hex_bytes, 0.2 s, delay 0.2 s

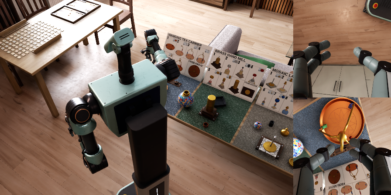R -22 1251 1557, 0 100 0, -55 0 83, 28, tips 0 -23 145, 12 22 146, -12 22 147. L -503 1357 960, -16 99 5, 69 15 -71, 44, tips 0 31 146, 12 -30 147, -12 -30 147. Base. Camera 1546, -3 73 69, 100 5 0

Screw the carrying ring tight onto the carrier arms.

7FC7F78D180380286ADA98008438008007CC8018007C0802800800800800800800A70800800800800800800800800800800800800
